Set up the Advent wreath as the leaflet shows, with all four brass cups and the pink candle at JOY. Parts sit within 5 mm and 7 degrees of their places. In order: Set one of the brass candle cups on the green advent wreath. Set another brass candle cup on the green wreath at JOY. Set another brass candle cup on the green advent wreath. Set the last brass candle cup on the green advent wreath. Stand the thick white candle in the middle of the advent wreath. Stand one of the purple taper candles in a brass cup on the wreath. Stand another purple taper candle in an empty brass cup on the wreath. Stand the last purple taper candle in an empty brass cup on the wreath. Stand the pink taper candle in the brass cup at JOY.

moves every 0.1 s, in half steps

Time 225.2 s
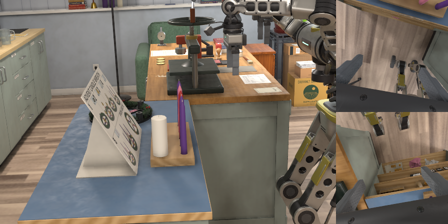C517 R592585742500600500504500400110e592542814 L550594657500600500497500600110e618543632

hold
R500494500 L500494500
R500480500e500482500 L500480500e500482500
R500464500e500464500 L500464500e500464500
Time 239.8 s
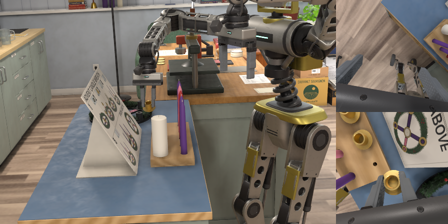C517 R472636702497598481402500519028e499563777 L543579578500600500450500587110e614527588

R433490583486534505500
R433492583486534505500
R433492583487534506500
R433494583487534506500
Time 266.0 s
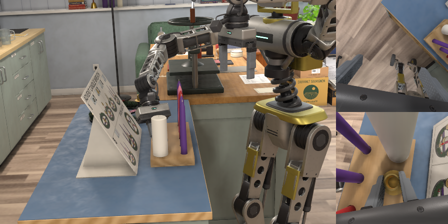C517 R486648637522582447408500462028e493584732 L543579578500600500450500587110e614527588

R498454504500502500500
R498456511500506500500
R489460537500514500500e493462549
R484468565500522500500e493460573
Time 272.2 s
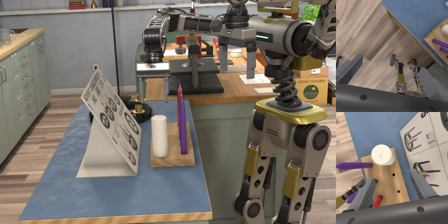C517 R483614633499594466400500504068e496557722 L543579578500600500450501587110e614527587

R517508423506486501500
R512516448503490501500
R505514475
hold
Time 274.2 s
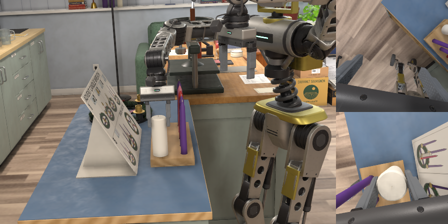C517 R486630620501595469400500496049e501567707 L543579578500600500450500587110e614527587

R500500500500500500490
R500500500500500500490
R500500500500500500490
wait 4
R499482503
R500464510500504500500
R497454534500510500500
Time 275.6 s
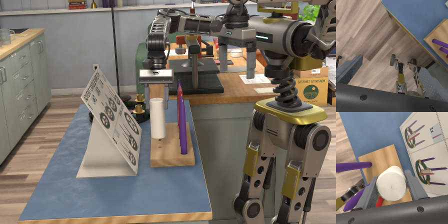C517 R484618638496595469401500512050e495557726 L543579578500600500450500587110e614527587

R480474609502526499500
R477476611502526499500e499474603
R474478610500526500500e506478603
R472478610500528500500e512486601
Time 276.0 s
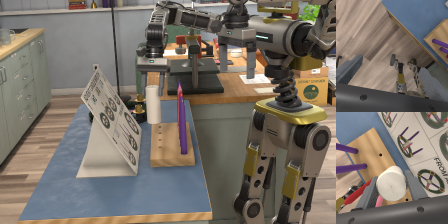C517 R479613661490595470405500531050e494552749 L543579578500600500450500587110e614527587

R469480609502528499500e517496598
R466482609502526499500e522502594
R463484608500526500500e527506591
R460484608500526500500
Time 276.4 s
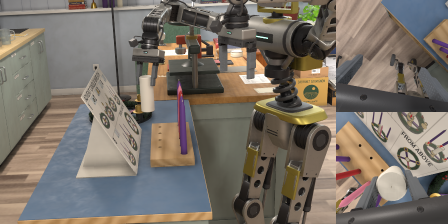C517 R472609684485595473413500549050e498552769 L543579578500600500450500587110e614527587

R459486606500526500500
R458490605502528499500
R457492606502528499500
R454494605501526502500
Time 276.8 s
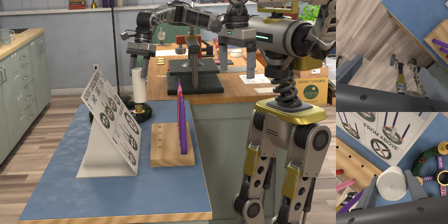C517 R463607707480595477425501566050e505557785 L543579578500600500450500587110e615527587

R450498603501526502500
R448502600500526500500e530514540
R448508600500526500500
R445516596500528500500
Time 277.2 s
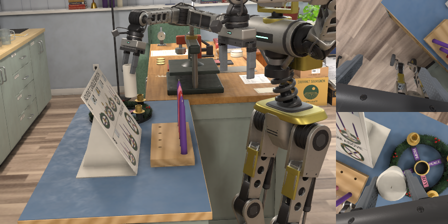C517 R452608729476595481439500579050e512561794 L543579578500600500450500587110e615527587

R444528595500528500500
R446546584501526502500
R453560569501524502500
R469562543500520500500
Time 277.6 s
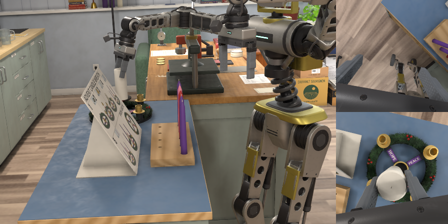C517 R441617747472595486455500589050e514565797 L543579578500600500450500587110e615527587

R486554522500516500500
R496530505
R500508500
hold
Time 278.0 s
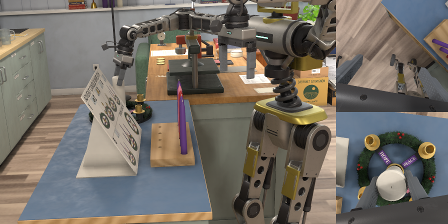C517 R439625750471595488461500592050e514566797 L543579578500600500450500587110e615527587

hold
R500510500
R501522497
R501530497
R500530500
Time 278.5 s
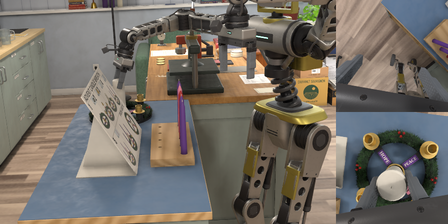C517 R439629749471595488461500592050e513567796 L543579578500600500450500587110e614527587

R501528502
R500526500500502500500
R502514499
hold
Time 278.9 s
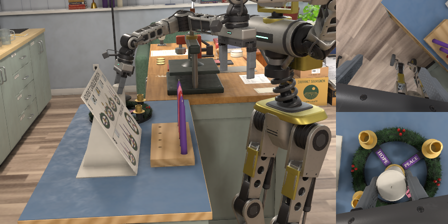C517 R438634749471595489462500593050e513568796 L543579578500600500450500587110e614527587

hold
hold
R500504500499500498518
hold
hold
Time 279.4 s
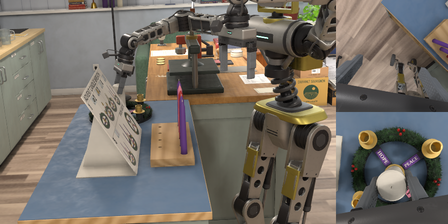C517 R438634749471595488462500593050e513568796 L543579578500600500450500587110e614527587

hold
hold
hold
hold
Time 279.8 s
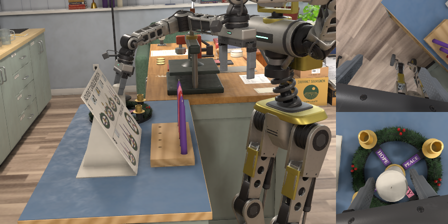C517 R438634749471595488462500593068e513568796 L543579578500600500450500587110e615527587

hold
hold
hold
R500476500
R502448499
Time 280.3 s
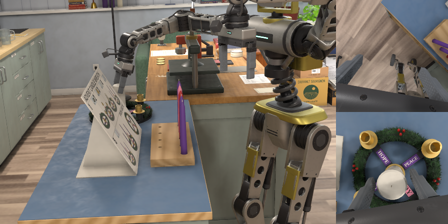C517 R438631749471595488462500593068e513567796 L543579578500600500450500587110e614527587

R506426488e504484502
R514420475e502476499
R528426449e495480493
R542442427e492480489
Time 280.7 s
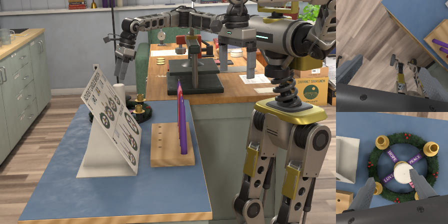C517 R443615742471595488462500593068e513564796 L543579578500600500450500587110e614527587

R552456413
R554464406500500500470
R557472404
R557476404
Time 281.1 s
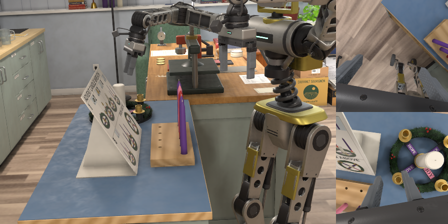C517 R455608722471595488462500593038e509559791 L543579578500600500450500587110e614527587

R557480404
R556482402e470464443
R556484402e470462436
R556484402e473462429
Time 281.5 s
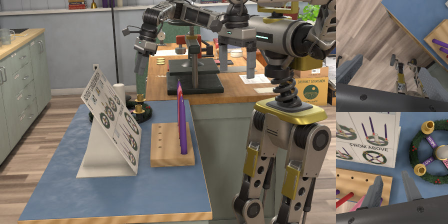C517 R467604701471595488462500593038e503552779 L543578578500600500450500587110e614527587

R557488404e475466422
R556488402e478468416
R558490401e482470410
R558492401e488470406
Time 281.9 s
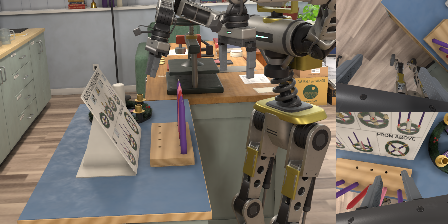C517 R480602680471595488462500593038e498544761 L543579578500600500450500587110e614527587

R556492402
R556492402
R558496401
R559500403
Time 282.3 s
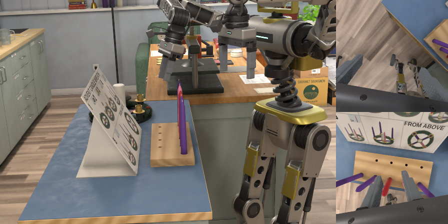C517 R492600659471595488462500593038e498540740 L543579578500600500450501587110e614527587

R557502404
R554506409
R543514426
R529518448e518504446
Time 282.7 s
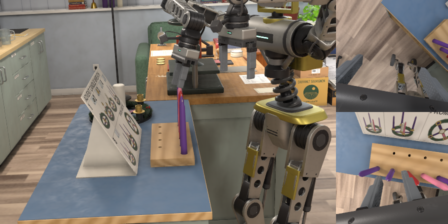C517 R503602642471595489462500593038e502540719 L543579578500600500450500587110e614527587

R514514475
R504506492
R500500500
hold
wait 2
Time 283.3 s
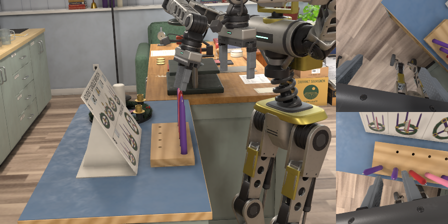C517 R504604640471595488462500593038e504540716 L543579578500600500450500587110e614527587

R500520500
R501542502
R501560502
R500566500
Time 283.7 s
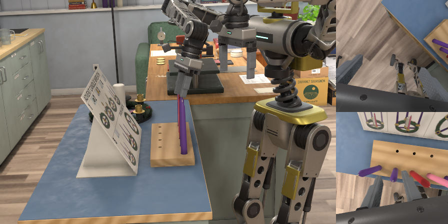C517 R504611640472595488462500593038e503544715 L543579578500600500450500587110e614527587

R500562500
R500550500
R500528500
hold
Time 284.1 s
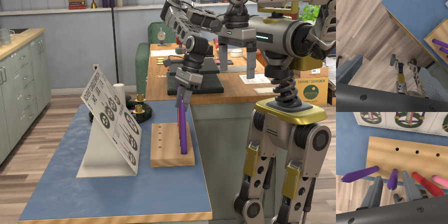C517 R504622640472595488462500593038e501549713 L543579578500600500450500587110e614527587

hold
R500500500500500500462
hold
R500500500
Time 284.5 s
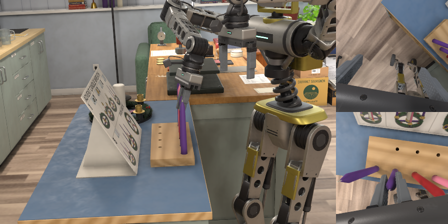C517 R504622640472595488462500593015e501549713 L543579578500600500450500587110e614527587

hold
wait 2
R500480500
R500460500
R498446501
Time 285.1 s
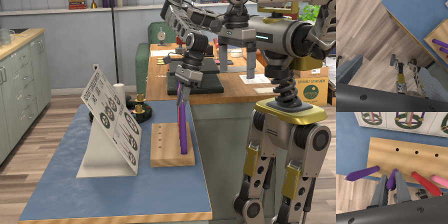C517 R504618640471595488462500593015e502547714 L543579578500600500450500587110e614527587

R493440507
R473434524500504500500
R452432543500506500500
R436436562500506500500e490472570
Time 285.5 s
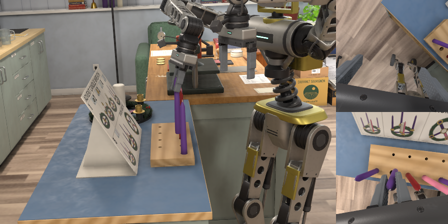C517 R498604645471595489464500593015e501541721 L543579578500600500450500587110e614527587

R430444571500506500500e490478577
R428452575500506500500e490486577
R427458577503506501500
R428462582503506501500
